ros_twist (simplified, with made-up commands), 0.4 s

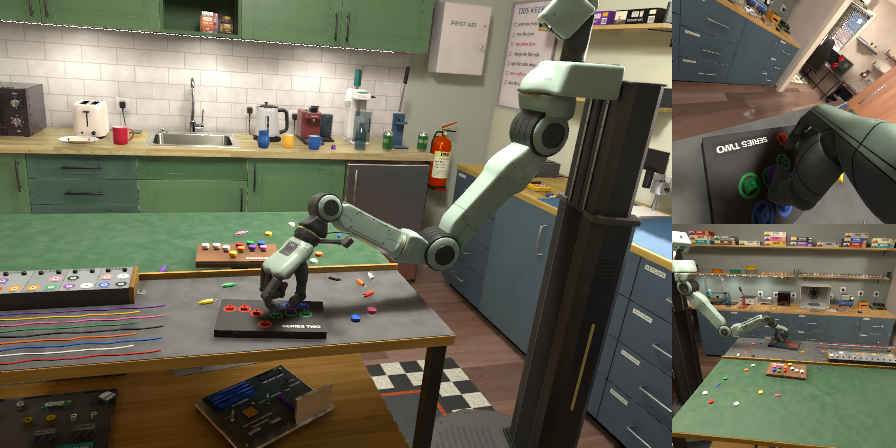R 709 279 43, 4 5 -100, 69 72 6, 17, tips 23 31 129, 23 82 130, 8 53 89, -14 49 79. Base. Camera 613 1391 630, -1 -95 -31, -100 -1 7

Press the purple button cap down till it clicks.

twist: {linear: {x: 0.000, y: 0.002, z: -0.051}, angular: {x: 0.00, y: 0.00, z: 0.00}}
gripper: {position: 0.017}
thumb: {thumb_x: 0.000, thumb_y: 0.000, thumb_z: 0.000}
index: {index_x: 0.000, index_y: 0.000, index_z: 0.000}
middle: {middle_x: 0.000, middle_y: 0.000, middle_z: 0.000}
ring: {ring_x: 0.000, ring_y: 0.000, ring_z: 0.000}
cmd_vel: {linear: {x: 0.000, y: 0.000}, angular: {z: 0.000}}
